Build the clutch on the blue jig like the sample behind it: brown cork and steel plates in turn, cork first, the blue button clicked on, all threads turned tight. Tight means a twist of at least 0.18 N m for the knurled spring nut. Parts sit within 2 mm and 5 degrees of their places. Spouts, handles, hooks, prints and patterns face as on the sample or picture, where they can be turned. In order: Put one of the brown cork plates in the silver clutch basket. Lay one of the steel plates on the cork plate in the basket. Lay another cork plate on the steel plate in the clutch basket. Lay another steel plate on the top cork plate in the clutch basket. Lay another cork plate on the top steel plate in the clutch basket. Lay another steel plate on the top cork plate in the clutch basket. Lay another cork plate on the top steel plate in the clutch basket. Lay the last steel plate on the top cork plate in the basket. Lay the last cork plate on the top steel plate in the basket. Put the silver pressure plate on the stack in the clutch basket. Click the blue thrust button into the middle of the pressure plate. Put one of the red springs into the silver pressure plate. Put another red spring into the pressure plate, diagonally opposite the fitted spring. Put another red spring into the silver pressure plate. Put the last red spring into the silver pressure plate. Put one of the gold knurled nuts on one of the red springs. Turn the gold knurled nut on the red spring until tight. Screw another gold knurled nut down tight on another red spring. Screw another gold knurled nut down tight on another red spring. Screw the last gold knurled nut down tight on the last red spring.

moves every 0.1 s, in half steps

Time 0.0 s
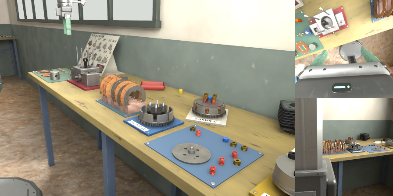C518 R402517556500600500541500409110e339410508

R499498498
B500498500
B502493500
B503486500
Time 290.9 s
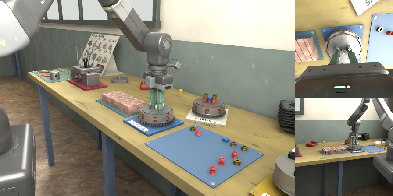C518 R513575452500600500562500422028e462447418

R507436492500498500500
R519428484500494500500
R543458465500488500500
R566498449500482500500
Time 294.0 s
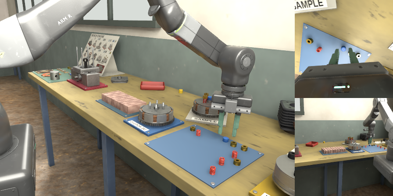C518 R567584414499600500593500463031e495468399

R496524502
R496520500
R497512499
R498504501
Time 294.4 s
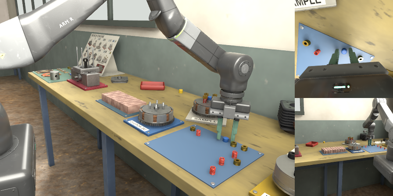C518 R567588414499600500593501463031e496471399

hold
R499498498501500497469
R499498498
R497498499500500500500
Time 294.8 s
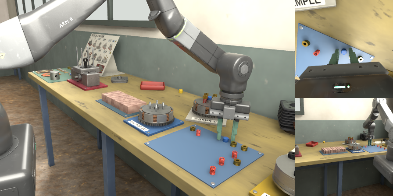C518 R567588414501600500593500463027e496470399

hold
hold
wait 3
R497482499
R491464505500502500500
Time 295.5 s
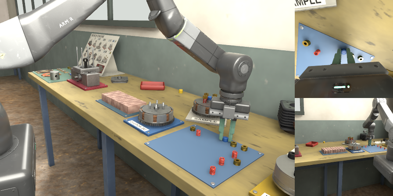C518 R566587414500600500593500463017e496470399

R468452521500508500500
R444452540500516500500
R427460550500520500500
R419470557500522500500
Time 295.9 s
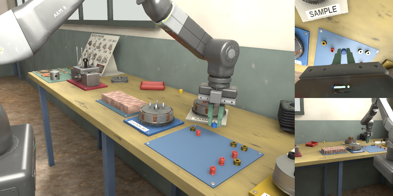C518 R556578422500600500589500454017e487460402

R417474558500522500500
R417474558500522500500
R416474556501524502500
R416474556501524502500
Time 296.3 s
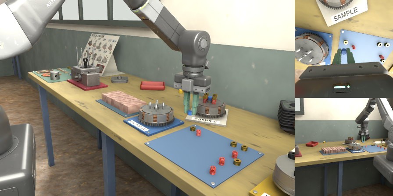C518 R538573434501600500579500439017e475451408

R416474556501522502500
R417474558500522500500
R419476557500522500500
R425478551500520500500
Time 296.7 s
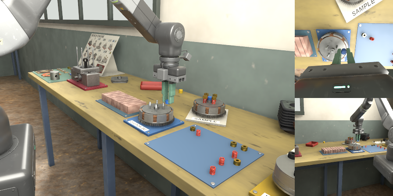C518 R520567446501600500568499427017e463444412

R446498534501516502500
R471516517
R489516505
hold
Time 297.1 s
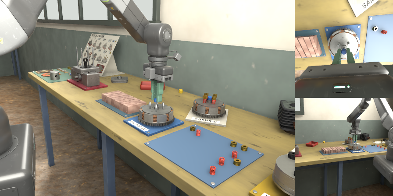C518 R513569452500600500563500422017e459444415

hold
hold
R499498498500502500500
hold
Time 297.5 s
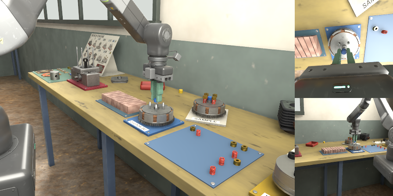C518 R512569452500600500563500422017e459444415

hold
hold
hold
R501500497
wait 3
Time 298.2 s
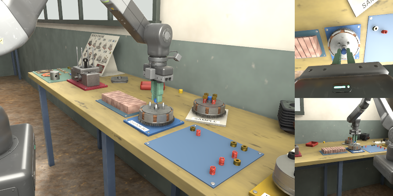C518 R513569452500600500562500422017e459444415

R501508497
R501516497
R501520497
R498520496
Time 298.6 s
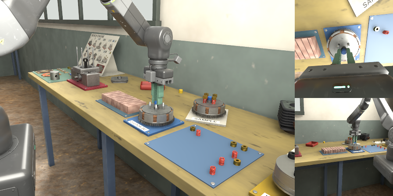C518 R513572452500600500562500422017e460445416

R498520496
R499522498
R499530498500500500500
R499536498
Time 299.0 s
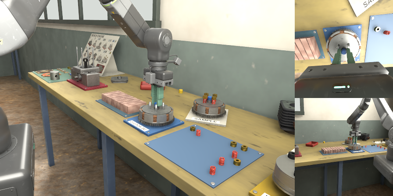C518 R513573451500600500562500422017e461446417

hold
hold
R498524496
R498514496
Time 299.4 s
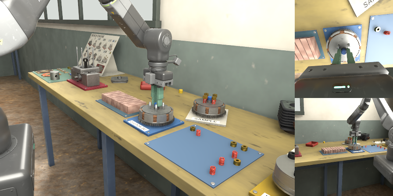C518 R513573452500600501562500422017e461446417

R498504496
R498496496
R498494496
hold
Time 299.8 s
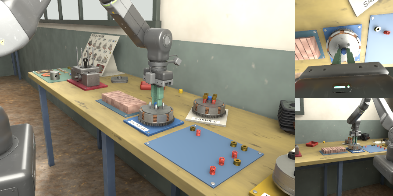C518 R513573451500600500562500422017e461446416

hold
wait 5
R501500497500500500510
R501500497500500500508
hold
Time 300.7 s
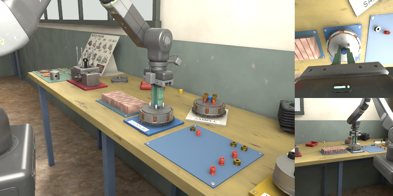C518 R513573451500600500562500422017e461446416

hold
hold
hold
R501482497
R508468489500502500500
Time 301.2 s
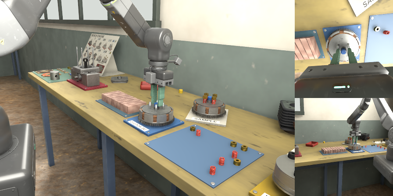C518 R513572451500600500562500422025e460445416

R531476469500510500500
R559496448500518500500
R573512436500520500500
R576520433500522500500
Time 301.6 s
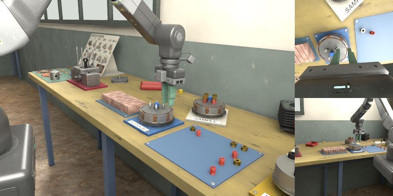C518 R524570442500600500553500415025e466446411

R574522433499522498500
R575522435499522498500
R573524436500520500500
R567526442502518499500
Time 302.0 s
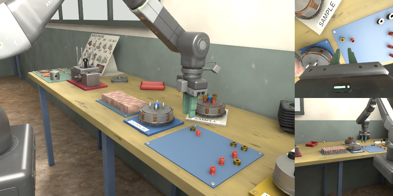C518 R541575428499600500539500408025e478452405

R543532460501512497500
R518534482499506498500
R502522495
R499506498
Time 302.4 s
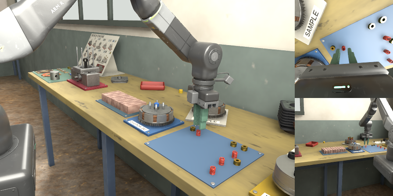C518 R547582423500600500533500406025e484457404

hold
hold
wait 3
R498510501
R498522501
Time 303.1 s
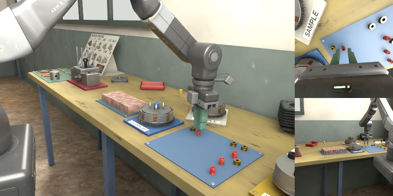C518 R547582423500600500533500406025e484458404

R497528499
R497524499
R497514499
R500506500
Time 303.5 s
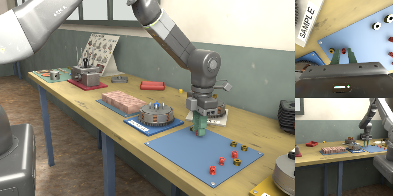C518 R547587423500600500533500406025e486461405

hold
hold
R497498499500500500485
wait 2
R499498498
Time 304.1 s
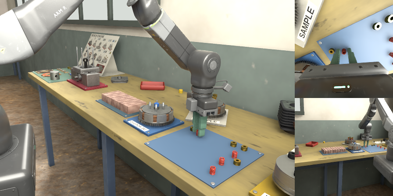C518 R547588423500600500533500406014e486461406

hold
hold
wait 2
R498482501
R493464504500502500500
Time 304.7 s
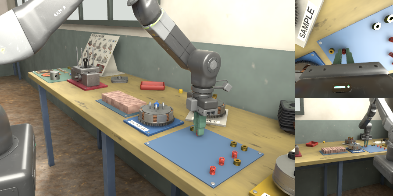C518 R547587423500600500533500406013e486460405

R477448521500508500500
R459442539500514500500
R442446554500518500500
R437452561500522500500
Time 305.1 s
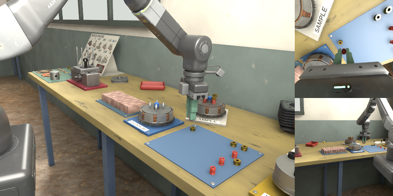C518 R541577429500600500526500404013e477452407

R434456565500522500500
R433458563501522502500
R435458562501522502500
R441464557500520500500
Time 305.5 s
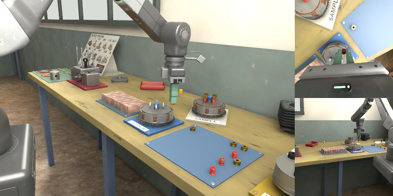C518 R525566445500600500508500400013e465445411

R457488540500514500500
R476510519500508500500
R492512506
hold
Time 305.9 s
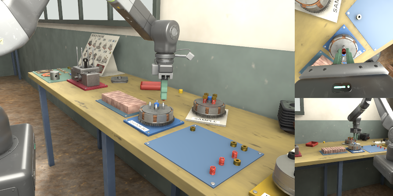C518 R519566451500600499500499400013e461444414

R499498498503500501500
hold
hold
hold
hold
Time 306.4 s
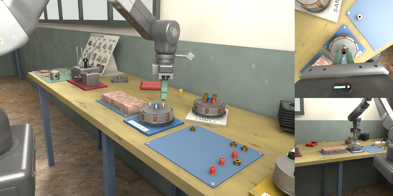C518 R519566451500600500500500400013e462444414

R499506498
R497516499
R497524499
R499528498499500498500
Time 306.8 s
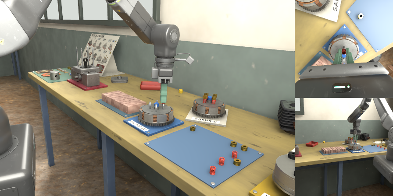C518 R519570451500600500500500400013e463446415

R499528498
R499524498
R498516496
R498508496500500500510
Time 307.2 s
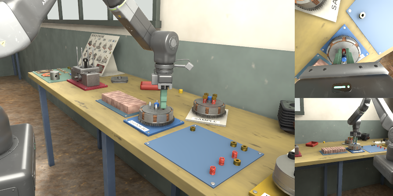C518 R519575451500600500500500400013e464449417

R499500498500500500508
hold
hold
hold
hold
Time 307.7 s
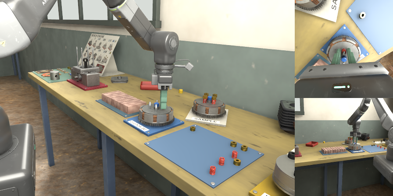C518 R519575451500600500500500400021e464449417

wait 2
R499478498
R501458493500500500505
R511450472
R523458448
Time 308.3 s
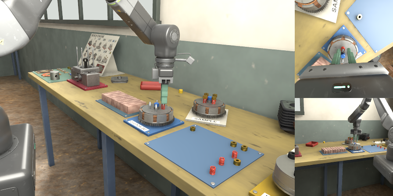C518 R520568449500600499501499400021e463445414

R535480424
R543504409
R547516402
R547518402
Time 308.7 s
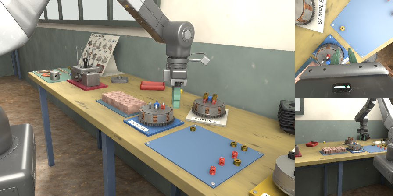C518 R529567431500600500500500400026e469443404

R545516403
R545516403
R547516402
R547516402
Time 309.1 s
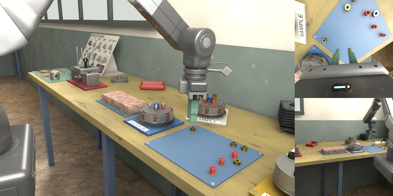C518 R539571410500600500500500400026e477445395

R545516403500500500500
R545516403
R546516405
R541520412
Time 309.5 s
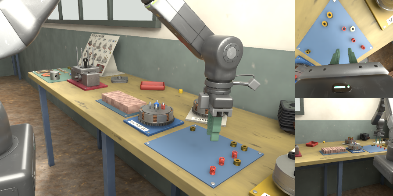C518 R550575389500600500500500400026e486449385

R527528442
R510536475
R503524496
hold
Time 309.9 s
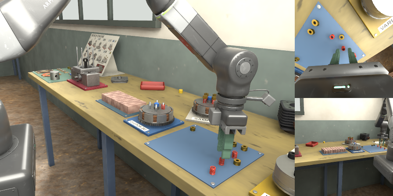C518 R554582381500600500500500400026e491454381

hold
hold
hold
hold
R497498499
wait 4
R498498501
R499498503
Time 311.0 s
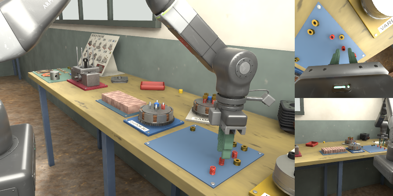C518 R554581381500600500500500400026e491454381

hold
hold
hold
R496510502
R496522502
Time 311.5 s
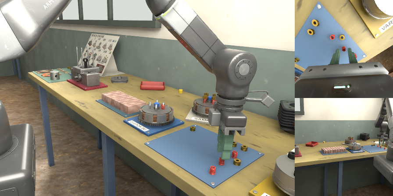C518 R554583382500600500500500400026e492455382

R496528502
R498524501
R499514503
R498506501
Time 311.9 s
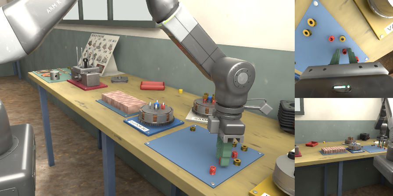C518 R554588382500600500500500400026e494458382

hold
hold
R498498501500500500484
hold
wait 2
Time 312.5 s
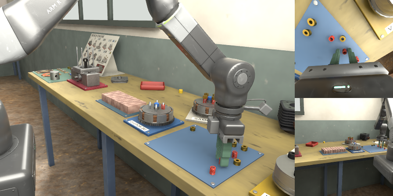C518 R554588382500600500500500400018e494458382

hold
hold
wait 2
R496478502
R491458509
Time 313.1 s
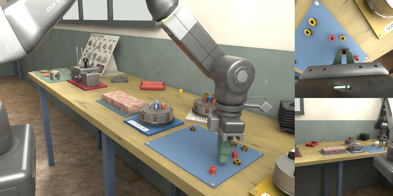C518 R553585382500600500500500400013e493457382

R474450538
R456456567
R444464584
R440472589
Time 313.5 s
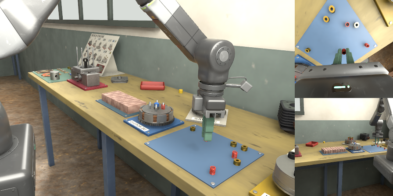C518 R544576397500600500500500400013e484449388

R438476590
R438476590
R439476592
R438476590
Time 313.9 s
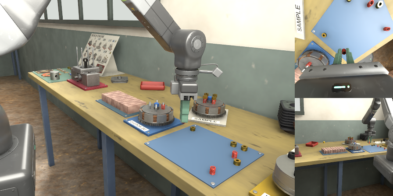C518 R531572417500600499500499400013e473443398

R440476589
R440476589
R438476590
R438476590
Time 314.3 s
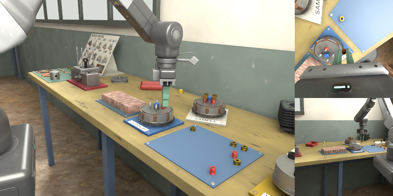C518 R519567434500600499500499400013e463440406

R440476589
R443480583
R460498558
R479516533
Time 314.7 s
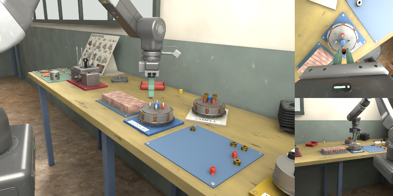C518 R507565451500600499500499400013e455439413

R490516512
R496504502
hold
hold
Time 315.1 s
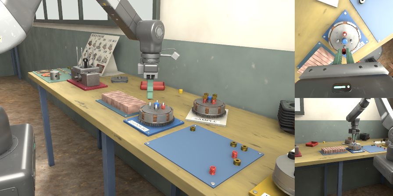C518 R506566453500600500500500400013e455441414

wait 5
R500500496
hold
R498498496
hold
